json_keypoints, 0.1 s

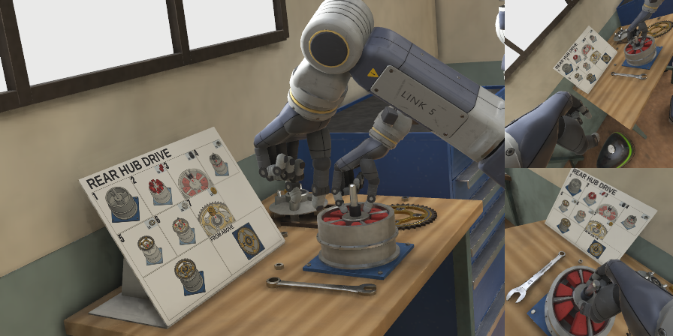R 421 -51 112, 1 26 -97, 100 -1 0, 17, tips 15 24 124, 15 70 125, 7 44 70, -10 41 63, -21 39 57. L 393 420 283, 0 0 -100, -77 64 0, 17, tips 15 -24 124, 15 -70 126, 6 -43 74, -10 -40 66, -21 -39 59. Base. Camera 171 1263 544, 32 -92 -24, -95 -29 -12
{"right": {"points": [420.1, -81.9, 228.2, 402.1, -50.8, 112.2, 439.3, -51.2, 112.3], "thumb": [14.8, 24.4, 123.9], "index": [15.3, 69.5, 125.0], "middle": [6.7, 43.6, 70.4], "ring": [-9.9, 41.0, 62.7], "little": [-21.4, 39.4, 57.3]}, "left": {"points": [393.4, 419.8, 402.9, 378.9, 431.7, 282.9, 407.6, 407.6, 282.9], "thumb": [14.9, -24.0, 124.3], "index": [15.2, -69.7, 125.7], "middle": [6.4, -43.2, 74.1], "ring": [-10.1, -40.4, 66.1], "little": [-21.1, -38.9, 59.4]}, "base": [0.0, 0.0, 0.000]}

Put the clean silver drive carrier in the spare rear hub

{"right": {"points": [420.3, -82.3, 243.1, 402.0, -51.2, 127.1, 440.0, -51.6, 127.2], "thumb": [15.4, 23.5, 123.9], "middle": [6.2, 43.4, 72.3], "ring": [-9.9, 40.6, 64.9], "little": [-21.4, 39.3, 58.9]}, "left": {"points": [393.4, 419.7, 402.9, 379.0, 431.6, 282.9, 407.5, 407.7, 282.9], "thumb": [14.8, -24.1, 124.3], "index": [15.1, -69.4, 125.6], "middle": [6.5, -43.2, 74.4], "ring": [-10.2, -40.5, 66.2], "little": [-21.6, -38.8, 59.5]}, "base": [0.1, 0.0, 0.000]}
